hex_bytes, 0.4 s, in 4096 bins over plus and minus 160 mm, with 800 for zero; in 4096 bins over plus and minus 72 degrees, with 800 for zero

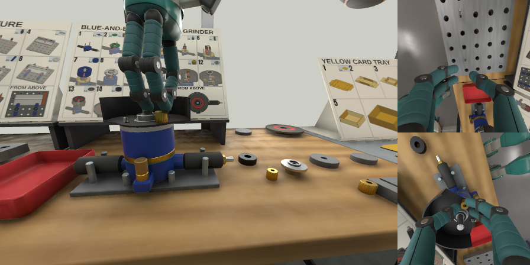R -54 13 211, -1 100 -6, -26 -6 -96, 11, tips 0 -15 145, 12 10 146, -12 17 147. L -479 -48 132, 0 100 0, 7 0 100, 19, tips 0 19 145, 12 -18 146, -12 -18 147. Base. Head -6 16. Camera 147, 0 27 96, 100 0 0

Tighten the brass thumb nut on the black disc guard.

7F18067EB8048205C0E288007F380C80083A80E8007E8800800800800800800800D8B800800800800800800800800800800800800800800
